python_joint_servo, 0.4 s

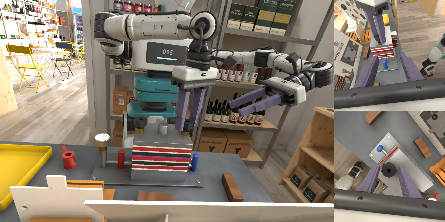R joints 104 6 -94 58 103 -95 -154, 551 -32 1043, 0 0 -100, 44 -90 0, 48. L joints 102 41 -109 60 -16 82 -91, 544 140 1094, -16 -85 -50, -98 19 0, 56. Torso joints 370. Base. Camera 955 -231 1265, -87 29 -39, 26 96 12
right.servo_j([1.815, 0.108, -1.637, 1.009, 1.798, -1.667, -2.690])
right.gripper.move(0.048)
left.servo_j([1.786, 0.709, -1.898, 1.041, -0.285, 1.439, -1.582])
left.gripper.move(0.056)
torso.move(0.370)
base.move(0.000, 0.000, 0.000)

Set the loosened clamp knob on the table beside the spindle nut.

right.servo_j([1.835, 0.105, -1.676, 1.006, 1.834, -1.647, -1.822])
